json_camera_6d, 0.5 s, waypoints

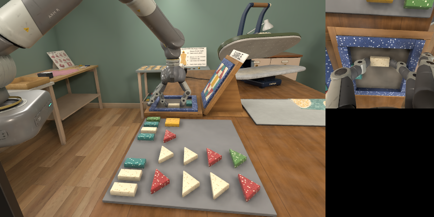R 54 -29 902, 5 93 36, -99 -1 14, 52, tips 0 -39 176, 30 114 166, 0 37 178, -30 115 165. Base. Camera 340, -4 -93 -36
{"arm": {"position": [0.054, -0.029, 0.902], "rotation": [-0.137, 0.366, -0.920, -0.989, -0.007, 0.144], "gripper": 0.052, "thumb": [0.000, -0.039, 0.176], "index": [0.030, 0.114, 0.166], "middle": [0.000, 0.037, 0.178], "ring": [-0.030, 0.115, 0.165]}, "base": [0.000, 0.000, 0.000]}

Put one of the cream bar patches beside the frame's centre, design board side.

{"arm": {"position": [0.054, -0.028, 0.902], "rotation": [-0.135, 0.366, -0.921, -0.990, -0.008, 0.142], "gripper": 0.037, "thumb": [0.000, -0.037, 0.176], "index": [0.030, 0.119, 0.162], "middle": [0.000, 0.034, 0.178], "ring": [-0.030, 0.117, 0.163]}, "base": [0.000, 0.000, 0.000]}
